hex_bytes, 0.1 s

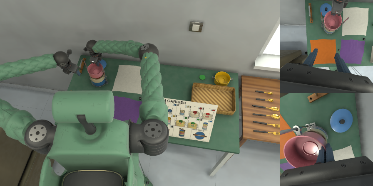R -389 1525 1171, 0 100 0, 29 0 96, 3. L -489 1324 956, 10 97 23, 92 0 -39, 56. Base. Camera 1672, -4 86 51, 100 5 0

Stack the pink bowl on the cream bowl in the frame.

801802826800800800FFF8008008008008008007D7800800800
